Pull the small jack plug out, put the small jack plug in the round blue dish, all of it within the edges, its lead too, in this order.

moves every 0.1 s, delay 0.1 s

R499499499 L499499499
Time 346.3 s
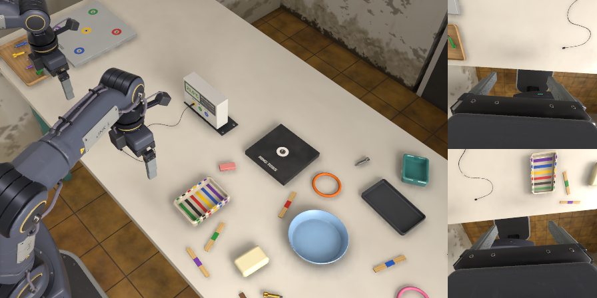C552 R450731422500600500564500423110e416662352 L391738490500600500564500423110e318662465

R499498499 L499498499
R499493500e500494500 L499493499e501494500
R499487500e500487501 L500487500e501487500
R499482499e500482501 L500482500e501482501
R500478499e500480500 L499478499e500480500
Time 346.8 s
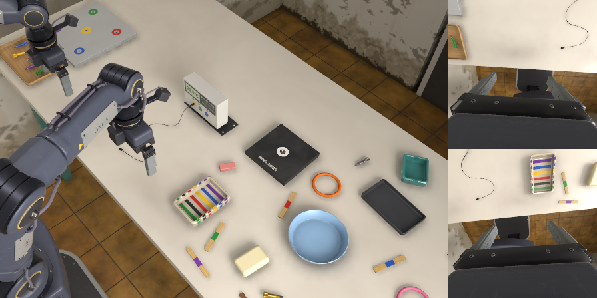C552 R450728422500600500564500423110e416659352 L391735490500600500564500423110e318659465

R500473499e500480500 L499474499e499479500
R499476499e500480500 L500475499e500480500
R499480499e501481500 L499479500e500480500
R499480500e501480501 L499480499e500480500
R499479500e500480501 L499480499e500480500
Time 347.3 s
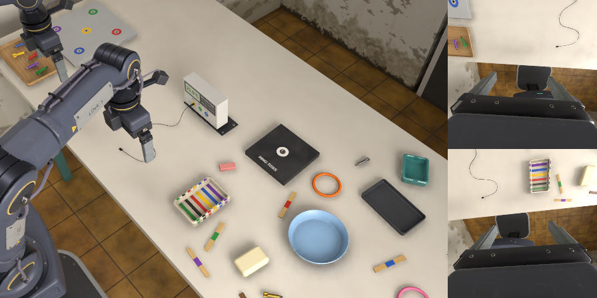C552 R450714422500600500564500423110e416648352 L391721490500600500564500423110e318648465

R499480499e500480500 L499480499e501480500
R499480499e500480500 L499480499e500480500
R499479499e500480500 L499479499e500480501
R499479499e500479500 L499479500e500480501
R500480499e500480500 L499480500e501480500
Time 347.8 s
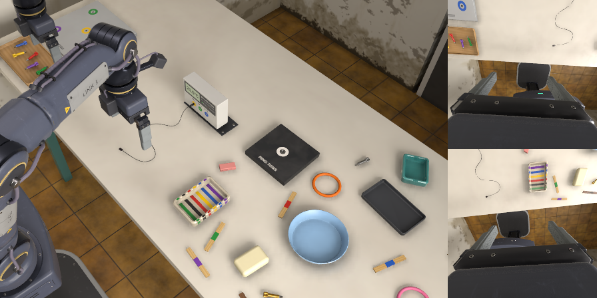C552 R450703422500600500564500423110e416637352 L391710490500600500564500423110e318637465

R500481500e501480501 L500481499e501480500
R499481499e501480501 L500480499e501480500
R499479499e500480500 L499479499e500480500
R499480499e500480500 L499480499e500480500
R499482499e500480501 L499482499e501480500
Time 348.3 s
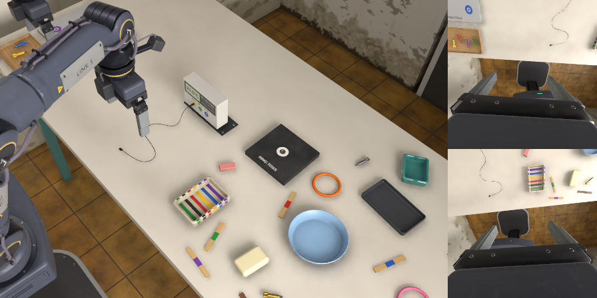C552 R450692422500600500564500423110e416626352 L391699490500600500564500423110e318626465

R499484499e501480501 L499485499e501480501
R499489500e501485501 L499490499e501485501
hold
hold
hold
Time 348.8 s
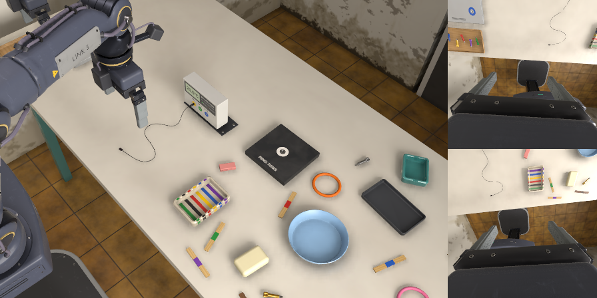C552 R450687422500600500564500423110e416617352 L391694490500600500564500423110e318617465

hold
hold
B500500501
B504497509
B512491525
L501499500 B520486542
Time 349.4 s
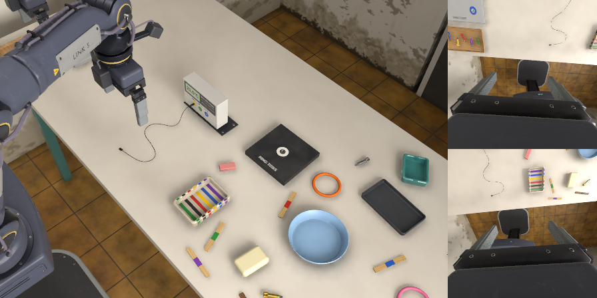C552 R450686424500600500566500425110e417618353 L389693491500600500566500424110e318617465

B525482554
B529480563
B530480564
B529480561
B525482553
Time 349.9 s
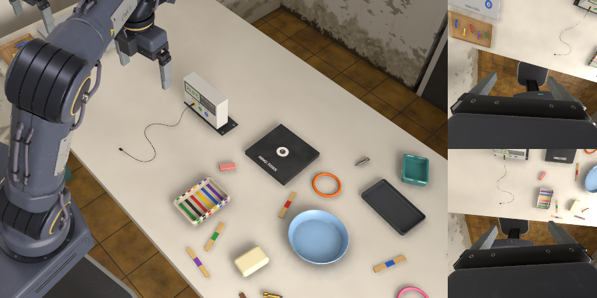C552 R459687449500600500581500441110e440618371 L384693501500600500580500441110e320617461

B518488538
R497498497 B510493523
hold
hold
hold
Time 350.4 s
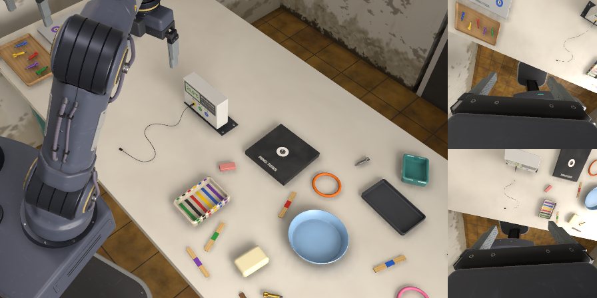C552 R460686461500600500586500449110e451618384 L381693505500600500586500449110e321617458

hold
hold
hold
hold
R502512506502502498460
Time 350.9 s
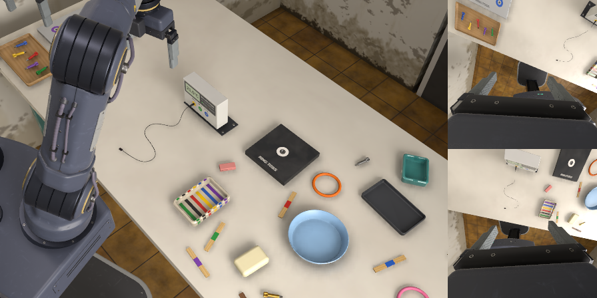C552 R460686461500600500586500449110e451618384 L381693505500600500586500449110e321617458

R505525514504504496460
R507534519506506495460
R507538522508507495500
R508539523508506494500
R508539523508506494460
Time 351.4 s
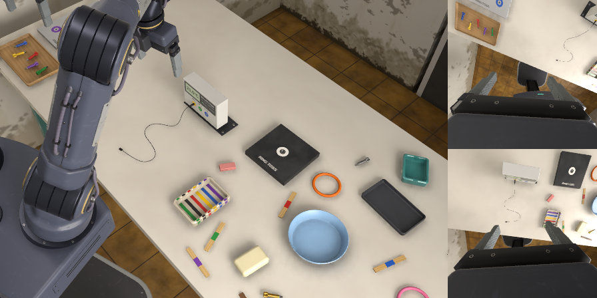C552 R464703470508599508581498441092e453619390 L381693505500600500586500449110e321617458

R507539523508507494460
R508540523508507494460
R508539523508506494500
R508539523508506494500
R508541524508507494500
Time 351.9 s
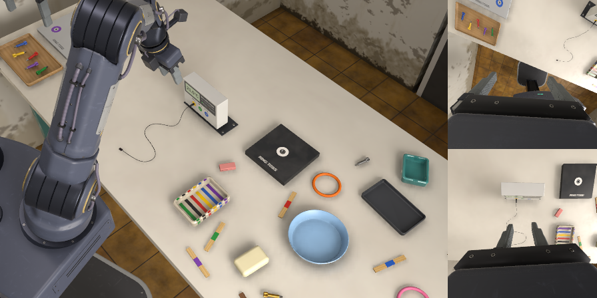C552 R468723482520596518573498432039e454622406 L381693505500600500586500449110e321617458

R507539523508507494500
R506533520507506495500
R505523514505504496500
R503513508
R501504503502501499500
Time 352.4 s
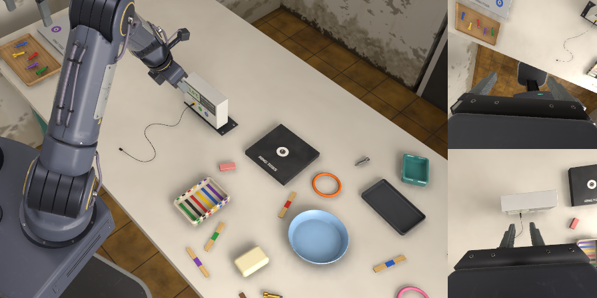C552 R473743494532591526565499424031e448630426 L381693505500600500586500449110e321617458

R500500500
hold
hold
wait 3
R500499498
hold
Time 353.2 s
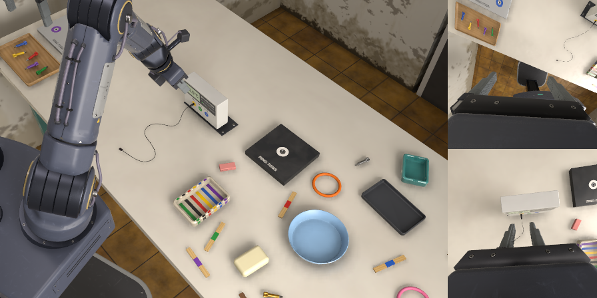C552 R473743494532590528564500423031e447631428 L381693505500600500586500449110e321617458

hold
hold
R502516503500499500492
R505534507
R508543509500499500500
R508542509
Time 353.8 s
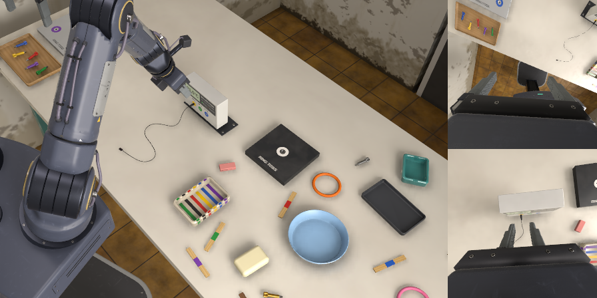C552 R474751496532591528565500424030e446635433 L381693505500600500586500449110e321617458

R506535506
R505525504
R503517502
R502510501
R501504500
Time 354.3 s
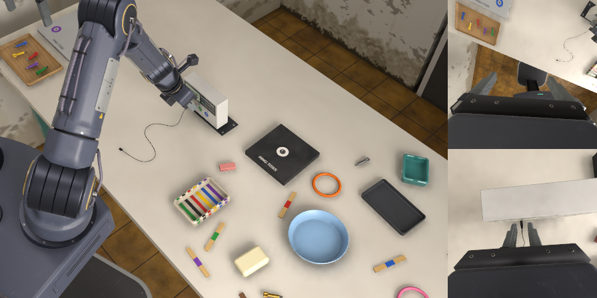C552 R477768499532591528565500424023e445647446 L381693505500600500586500449110e321617458

hold
hold
R499499499500500500478
hold
R500499499
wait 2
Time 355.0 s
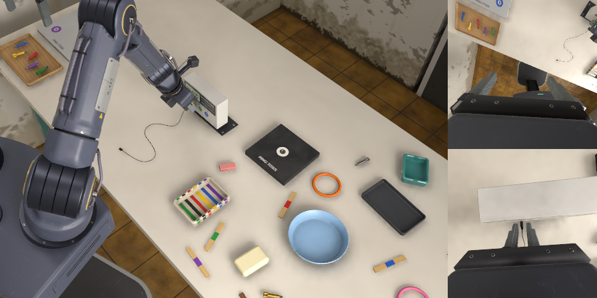C552 R478770500532591528565500424010e444648447 L381693505500600500586500449110e321617458

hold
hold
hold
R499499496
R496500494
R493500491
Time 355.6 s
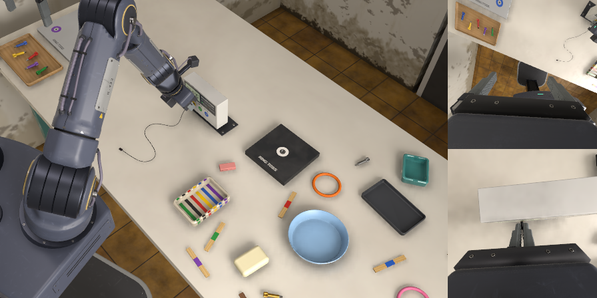C552 R477770500532591528566501425005e444648447 L381693505500600500586500449110e321617458

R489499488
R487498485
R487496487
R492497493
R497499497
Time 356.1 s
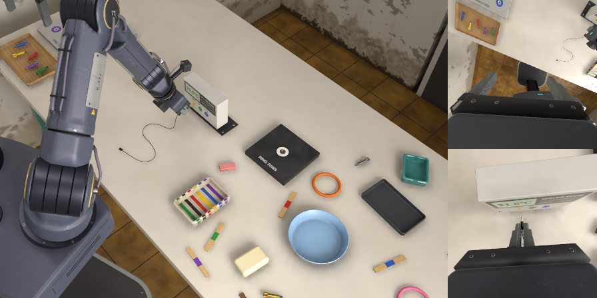C552 R472769494532591528565500424005e435646447 L381693505500600500586500449110e321617458

hold
hold
R493486498e506489490
R487471497
R484459495
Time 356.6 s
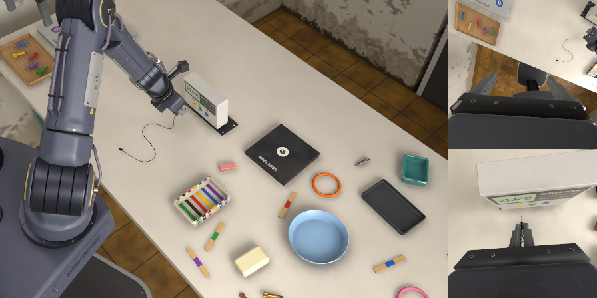C552 R470767494532591528565500424005e435644446 L381693505500600500586500449110e321617458

R483454493
R483451491
R485453488
R486452486
R487451485
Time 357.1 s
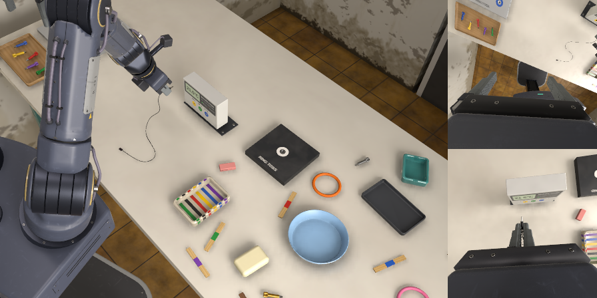C552 R461742490532590528565500424004e438627426 L381693505500600500586500449110e321617458

R489451483
R491451482
R493452482
R494451481
R494451481
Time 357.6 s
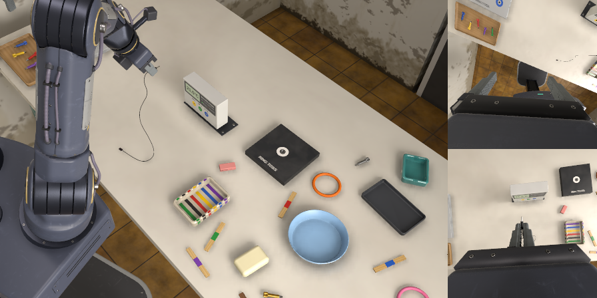C552 R456718482532590528566500425004e441617401 L381693505500600500586500449110e321617458

R494451481
R495452481499501500500
R496451481
R499453482499502501500
R502457483
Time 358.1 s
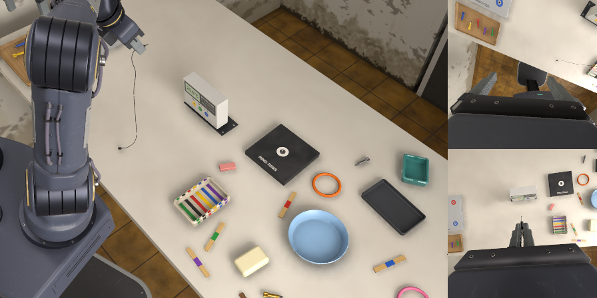C552 R453691472532591528565500424004e444615380 L381693505500600500586500449110e321617458

R505463484499502501500
R508472484499502500500
R512482484499503500500
R515490484499503501500
R520495483499503501500
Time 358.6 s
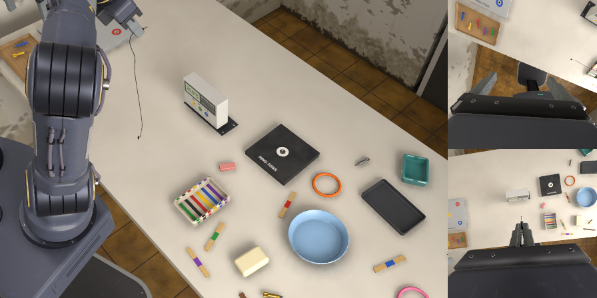C552 R456671462532592525562500422004e446617370 L381693505500600500586500449110e321617458

R523498482499503501500
R528500479499503501500
R533500477499503501500
R537499475499503501500
R540499474499503501500
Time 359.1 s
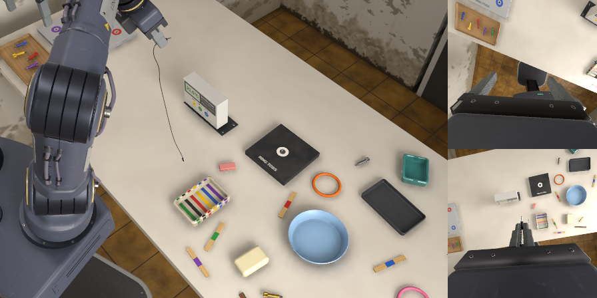C552 R470670452530593522558500418004e448619361 L381693505500600500586500449110e321617458

R541499472499503502500
R543499471499503502500
R544500470499504501500
R543500471499504501500
R544499471498503501500
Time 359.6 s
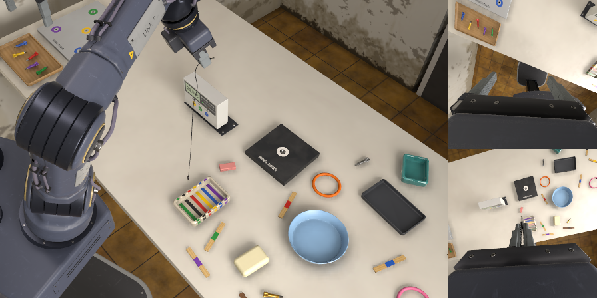C552 R493670436528594518553501415004e446621353 L381693505500600500586500449110e321617458

R544499472498503501500
R544499472499503501500
R543499473499503501500
R541499475499503500500
R540499477499503500500
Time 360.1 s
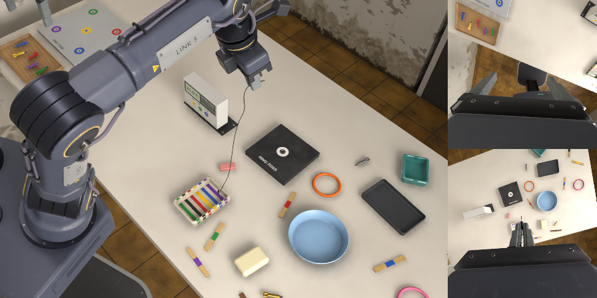C552 R517670420526596514548500412004e445619358 L381693505500600500586500449110e321617458

R538499481499503501500
R534499485499503501500
R531499487
R528499488500502501500e514503535
R526499490500502501500e516506533
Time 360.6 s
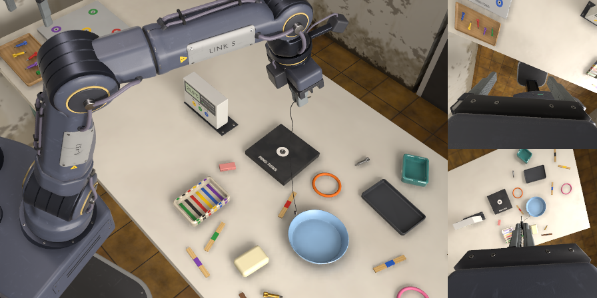C552 R538670410524596512544500410004e450617376 L381693505500600500586500449110e321617458

R525499493499502500500
R523500494
R522500494500501501500
R520501493
R518503494
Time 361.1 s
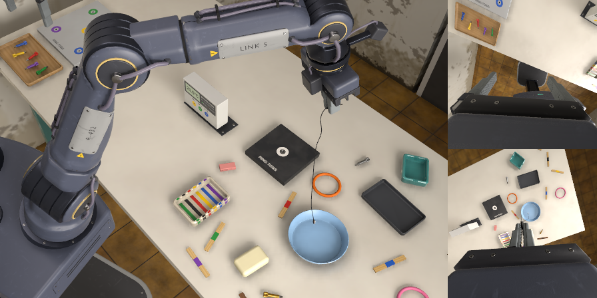C552 R552670406522597510541500409004e461622390 L381693505500600500586500449110e321617458

R515506494
R512507495
R506504497
R501501498
hold
